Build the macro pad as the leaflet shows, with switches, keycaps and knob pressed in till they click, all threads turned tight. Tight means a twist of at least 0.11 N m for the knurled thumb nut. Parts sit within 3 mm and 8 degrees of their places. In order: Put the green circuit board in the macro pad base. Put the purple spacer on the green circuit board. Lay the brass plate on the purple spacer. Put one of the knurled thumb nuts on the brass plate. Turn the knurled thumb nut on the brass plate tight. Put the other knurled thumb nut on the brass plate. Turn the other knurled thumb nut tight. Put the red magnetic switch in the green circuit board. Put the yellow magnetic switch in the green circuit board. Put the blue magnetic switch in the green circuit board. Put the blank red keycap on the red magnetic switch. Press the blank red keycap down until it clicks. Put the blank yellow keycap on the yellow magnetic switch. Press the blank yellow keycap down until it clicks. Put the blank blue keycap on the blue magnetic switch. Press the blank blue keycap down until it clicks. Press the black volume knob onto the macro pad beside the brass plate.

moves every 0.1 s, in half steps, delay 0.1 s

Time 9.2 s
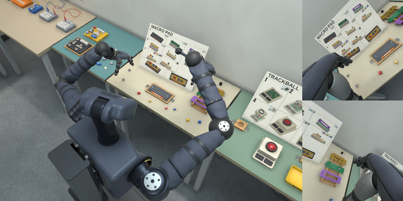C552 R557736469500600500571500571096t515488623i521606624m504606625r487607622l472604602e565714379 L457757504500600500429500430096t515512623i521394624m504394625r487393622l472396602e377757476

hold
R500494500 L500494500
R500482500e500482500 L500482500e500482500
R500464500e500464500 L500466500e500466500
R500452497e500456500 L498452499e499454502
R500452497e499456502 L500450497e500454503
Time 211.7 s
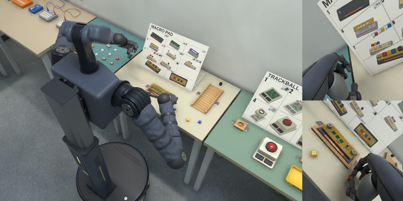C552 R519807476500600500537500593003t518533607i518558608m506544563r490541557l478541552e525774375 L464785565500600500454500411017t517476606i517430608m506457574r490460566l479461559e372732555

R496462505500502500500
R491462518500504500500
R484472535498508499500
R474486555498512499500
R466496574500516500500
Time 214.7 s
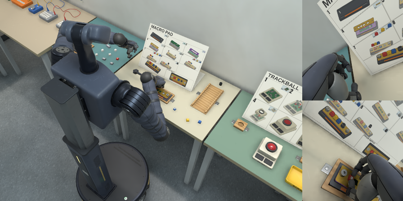C552 R503808511500600500562500578003t518533607i518558608m506545562r490542556l478542551e508791420 L464785565500600500454500411017t517476606i517430608m506457574r490460566l479461559e372732555

hold
R500504500t501509495i502490494m500500501r500501500
R500506500t501511494i502489493
R500508500
R500510500
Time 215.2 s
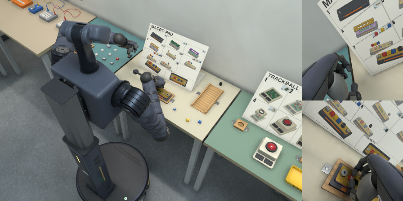C552 R503808511500600500562499578003t518533607i518558608m506545563r490543556l478542551e508791420 L464785565500600500454500411017t517476606i517430608m506457574r490460566l479461559e372732555

R500512500
hold
R500512500
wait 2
R500508500t500505497i501494497 L504502495
R500504500t500500501i500499500 L505504489
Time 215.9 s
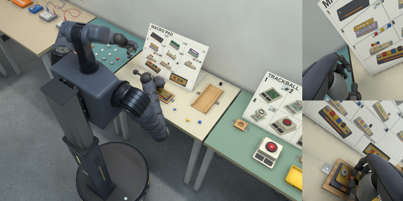C552 R503808511501600501562499578003t518533606i518558608m506545563r490543556l478542551e508791419 L464785565500600500454500411017t517476606i517430608m506457574r490460566l479461559e372732555

R500500500t500498500i500501500 L508504486
R500492500t500497500i500503500 L508502486
R503468500t500495500i499505500e511494515 L506502485
R508448496t499491501i498510500m500499504r500498502l500499501 L505502484
R527446490500496500500t500494501i499509500m500498507r500499504l501498505 L505502486
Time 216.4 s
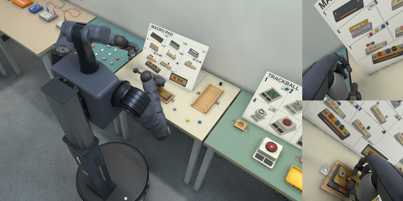C552 R503804511500600500562500578009t518529606i518562608m506545563r490543556l478542551e509790421 L466786561500600500454500411017t517476606i517430608m506457574r490460566l479461559e374733555

R550454482500490500500t499497500m500498508r500497505l500499504 L509504482
R579464474500484500500m500500506r500499506l500500504 L522510447
R599474466500480500500m500500504l500499504 L536514410e560522502
R612476463500478500500r500501503l501499504 L544518393500510500500e571526498
R616474461500476500500r500500502l501499503 L545518389500522500500e572526493
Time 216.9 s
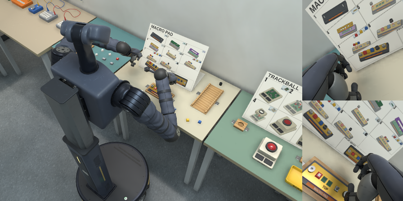C552 R522793504501600500551500586017t516525607i517570608m506543573r490540564l478539557e521785416 L472788546500600500453500412017t517476606i517430608m506457574r490460566l479461559e382736555

R614474460500480500500m500500501r500500502 L543520388499534502500e567526490
R610476462500486500500 L543518388499544502500e564522487
R600478465500492500500 L543518388500548500500e562520486
R587480470 L543520388500550500500e565518483
R569484477 L543520390500548500500e565518479
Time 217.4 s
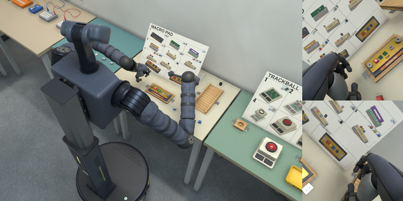C552 R552787494501600500539500592017t516525606i517570608m506543574r490540566l479539559e536773400 L483794515499600501424500435017t517476606i517430608m506457574r490460566l479461559e401743552

R552490484 L540518398498542499500e563518475
R527496490 L532522412498534499500e556518474
R507498498 L525530432498524499500e543520475
L514538461500514500500
L505542486500506500500
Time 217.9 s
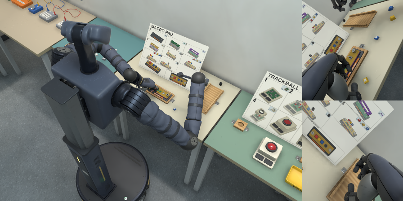C552 R561785491500600500539500592017t516525606i517570608m506543574r490540566l479539559e540769397 L493800491500600500407500463017t517476606i517430608m506457574r490460566l479461559e417748546

L500528497
hold
L500500500
hold
L500502500t500499500
L500514500498498499500t500497499i500503499
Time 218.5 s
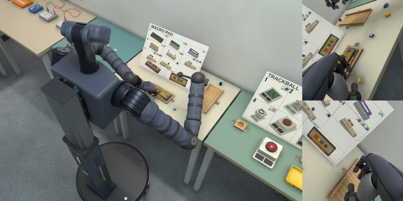C552 R561785491501600500539500592017t516525606i517570608m506543574r490540566l479539559e540769397 L493805490500600500407500464017t517476606i517430608m506457574r490460566l479461559e418751544

L498528499t500498500i500502500
L498534499500498500500t500497499i501503499
L500530500t500501500i500500501
L500516500t500499500i500503499m500500499
L500504500t500501501i500499500m500500501
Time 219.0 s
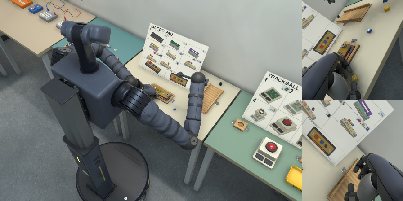C552 R561785491501600500539500592017t516525606i517570608m506543574r490540566l479539559e540769397 L493812490500600500407500463014t517473606i517433608m506457574r490460566l479461559e416755542

hold
Lm500500501
Lt500496500i500504500
Lt500495500
Li500504501
Li500504500
Lt500499500i500505500
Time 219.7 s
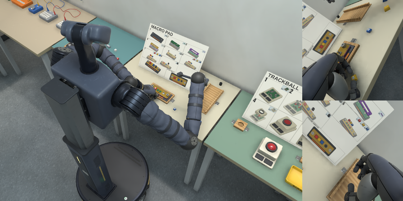C552 R561785491501600500539500592017t516525606i517570608m506543574r490540566l479539559e540769397 L493812490500600500407500463008t517469606i518436608m506457575r490460566l479461559e416755542

Lt500499500i501505500
Lt500498500i500505500
Lt500497500i500505500
Lt500496500i500505500
Lt500500499i500501499
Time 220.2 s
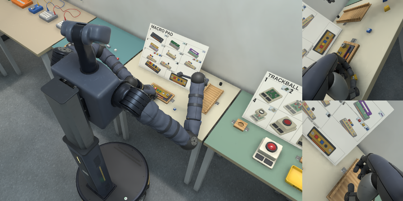C552 R561785491501600500539500592017t516525606i517570608m506543574r490540566l479539559e540769397 L493812490500600500407500463003t517467607i518442608m506457574r490460566l479461559e416755542

Lt501498498i501503497m500500498r500500499l500500499
Lt501495497i501506496m500500497r500500497l500500497
Lt501494497m500500497l501500497
L500498500m500500497r500500497
L500496500m500500497r500500497l501499498
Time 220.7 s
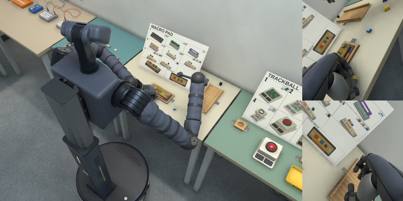C552 R561785491501600500539500592017t516525606i517570608m506543574r490540566l479539559e540769397 L493812490500600500407500463003t518467607i518443608m506457572r490460563l479461557e416755542

L500488500m500500497l501500498e504490505
L500482500m500500497r500500497l500500498e505486506
L500478500m500500497r500499497l500500498
L500478500
L500486500m500500497r500499497l500499498
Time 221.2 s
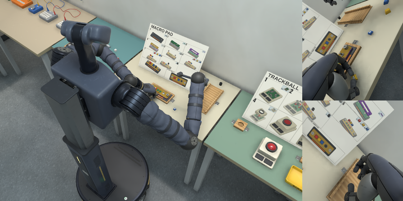C552 R561785491501600500539500592017t516525606i517570608m506543574r490540566l479539559e540769397 L493808490500600500407500463002t518467607i518443608m506457567r490459559l479460554e417752543

L500494500
hold
Lm500499498r500499499l500499499
L500496500
L500480503500498500500
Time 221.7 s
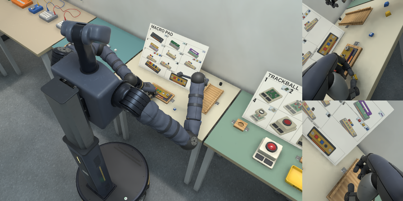C552 R561785491501600500539500592017t516525606i517570608m506543574r490540566l479539559e540769397 L493807490500600500407500463003t518467607i518443608m506456563r490458557l478459551e417752543

L504464505500496500500r500499499
L508464513500490500500
L515472523500482500500
L523484539500470500500e514492498
L532494551500460500500e519496494
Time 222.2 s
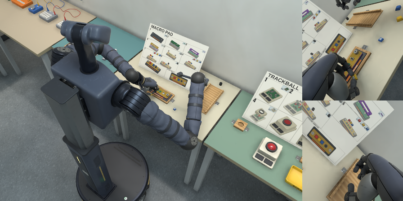C552 R561785491501600500539500592017t516525606i517570608m506543574r490540566l479539559e540769397 L495799494500600500412500453003t518467607i518443608m506456563r490457556l478458551e419750544

L536498556500456500500
L534502555500458500500
L527510545500466500500
L519522531500478500500
L510530517500488500500
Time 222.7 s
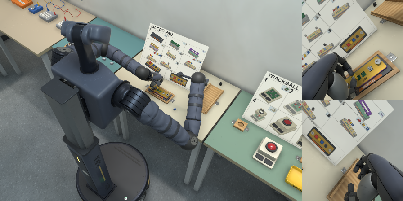C552 R561785491501600500539500592017t516525606i517570608m506543574r490540566l479539559e540769397 L504800508500600499434499425003t518467607i518443608m506456563r490457556l478458551e424751541

L504532505
L500520500
hold
hold
L498502499501498498500
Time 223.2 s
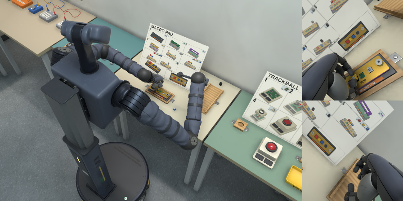C552 R561785491501600500539500592017t516525606i517570608m506543574r490540566l479539559e540769397 L505806509500600499437499423003t518467607i518443608m506456563r490457556l478458551e424754539

L497506500
L500506500e502496501
L500506500
L499504502
L496502502
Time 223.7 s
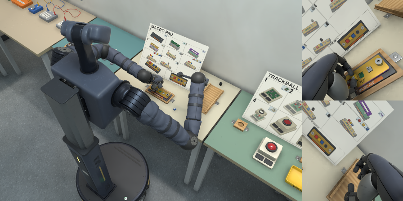C552 R561785491501600500539500592017t516525606i517570608m506543574r490540566l479539559e540769397 L505807509501600500437500422003t518467607i518443608m506456563r490457556l478458551e424754539

L500500500
L505502496
L502502497
L498502499
hold
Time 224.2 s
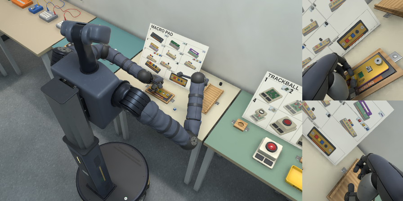C552 R561785491501600500539500592017t516525606i517570608m506543574r490540566l479539559e540769397 L505808509501600500437500422003t518467607i518442608m506456563r490457556l478458551e424754539

L499504502
hold
L500500500
hold
hold
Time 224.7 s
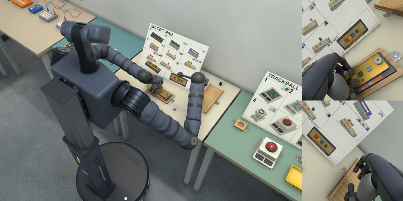C552 R561785491501600500539500592017t516525606i517570608m506543574r490540566l479539559e540769397 L505808509501600500437500422003t518467607i518442608m506456563r490457556l478458551e424754539

L500502500t500492495i502509495
L500506500t500490494i502510494
L500508500t500489494i503512493
L500508500
L500510500m500499500
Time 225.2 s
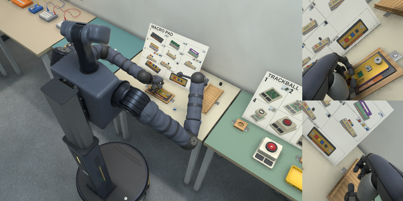C552 R561785491501600500539500592017t516525606i517570608m506543574r490540566l479539559e540769397 L505808509501600500437500422003t518467606i524442609m506456563r490457556l478458551e424754539

L500512500
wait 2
Lt502489495
hold
R500502500 Lt502491496i493509495
R496504499 L499508502t501497499i496504498
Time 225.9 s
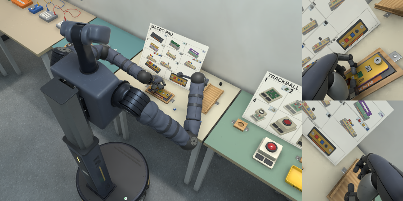C552 R561785491501600500539500592017t516525606i517570608m506543574r490540566l479539559e540769397 L505808509501600500438501422002t517466606i527444608m506455563r490457556l478458551e424755538

R491504496 L498504503t501501500i501500500
R488504493 L495500504t501503501i505499500
R486504492 L496492502t500504500i503497500
R486506492 L499472502t500505500i503496500
R487506491 L499454504t499508500i498489500m500501505r500500503l501502502
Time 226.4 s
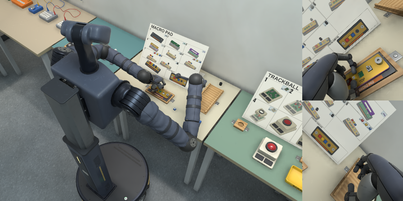C552 R558786489501600500539500592017t516525606i517570608m506543574r490540566l479539559e538770395 L505807509500600500437500422007t517470607i528441608m506455563r490457556l478458551e424754539

R487504491 L492450514500504500500t500506501i494490500m500502507r500501503l501503503e493468522
R481508489500502500500 L481456529499508502500t500503500i492493500m500502507r500502507l500502505
R453522473500512500500 L472464549500512500500t500500499i493498499m500500506r500501504
R422532458500526500500 L463472564500514500500m500500504l500500502
R412536450500538500500 L454474580500518500500i497500499m500500503r500500502l501500502
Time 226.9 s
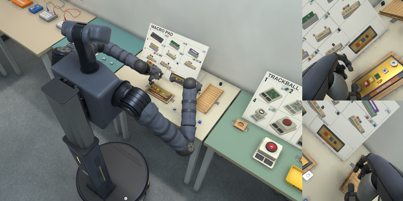C552 R550790484501600500545500589017t516525606i517570608m506543574r490540566l479539559e535772389 L500795518500600500432500427017t517476607i520431608m506457572r490459562l478461556e418747545

R418534452500544500500 L448474591500522500500i498500500e399458543
R436534463499540502500 L446474594500520500500i498500500r500500502e401454534
R455536474499530502500 L448474591500514500500r500500502l500500502e406460523
R475544484498518499500 L456476580500508500500e423468513
R489546492498508499500 L463480567e441476506
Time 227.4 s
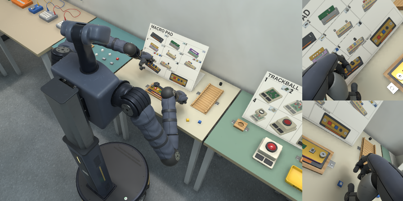C552 R532801474501600500573499569017t516525606i517570608m506543574r490540566l479539559e516782381 L485788544500600500421500439017t517476606i517431607m506457574r490459565l479461559e389735556

R497530498 L470486555r500501501e456482502
L478490541
L489494522
L497498508
L500500500
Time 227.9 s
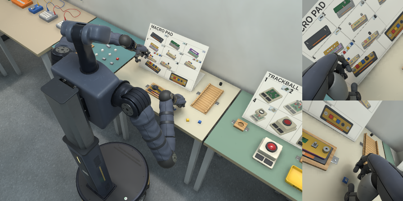C552 R531805473501600500573500568017t516525606i517570608m506543574r490540566l479539559e514782379 L480785553500600500421500439017t517476606i517431607m506457574r490460566l479461559e381732556

hold
R500502500
R502516501t501503499i500497499m500500499
R502530501500502500500t501502500i500498500m500501500
R500534500t500503499i500497499m500500499
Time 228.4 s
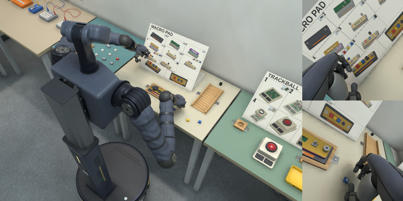C552 R532807473501600500573500568015t517526606i517568607m506543574r490540566l479539559e514782379 L480785553500600500421500439017t517476606i517431607m506457574r490460566l479461559e381732556

R500530500t500499500i500500501m500500501
R500518500t500501499i500497499m500500499r500500499
Rt500499500i500501500m500500501r499500500
Rt500500501
Ri500501501m500500501r500500501
hold
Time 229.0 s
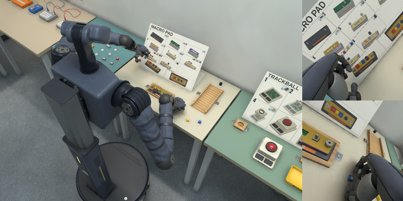C552 R532812474501600500574500567014t517527606i517568607m506543574r490540566l479539559e512783378 L480785553500600500421500439017t517476606i517431607m506457574r490460566l479461559e381732556

hold
Rt501505500i501495500
hold
Ri500495500
Ri500495500
Ri500495500
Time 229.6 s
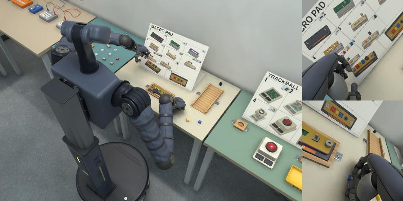C552 R532812474501600500574500567007t518531607i518562608m506543574r490540566l479539559e512783378 L480785553500600500421500439017t517476606i517431607m506457574r490460566l479461559e381732556

Rt500502500i501495500
Rt500503500i501495500
Rt500504500i501495500
Rt500500499i500498499
Rt500503497i500496497m500500498r500500498l500500499
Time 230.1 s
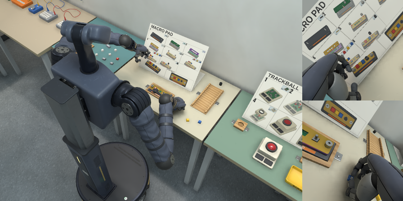C552 R532812474501600500574499567003t518533608i519557609m506543574r490540566l479539559e512783378 L480785553500600500421500439017t517476606i517431607m506457574r490460566l479461559e381732556

Rt501505496i501494496m500500497r500500497l500500497
Rt500506496i501494496m500500497l501500497
Rm500500497r500500497
R500498500t500505497m500500497r500500497l501501498
R500492500m500500497l500500498
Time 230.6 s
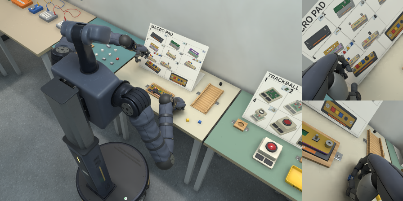C552 R532812473501600500574500567003t518533607i518558608m507544570r490540562l479539556e512783378 L480785553500600500421500439017t517476606i517431607m506457574r490460566l479461559e381732556

R500484500m500500497r500500497l500500498
R500478500m500500497l500500498
R500476500m500500497r500500497l500501498
R498482499
R498492499m500500497r500501498l500501498
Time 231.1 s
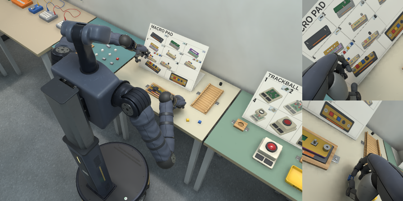C552 R532807474501600500574499567003t518533607i518558608m507544566r490540559l479540553e513783379 L480785553500600500421500439017t517476606i517431607m506457574r490460566l479461559e381732556

hold
hold
R499480502m500501499r499501499l500501499
R496460505
R489460519500498500500
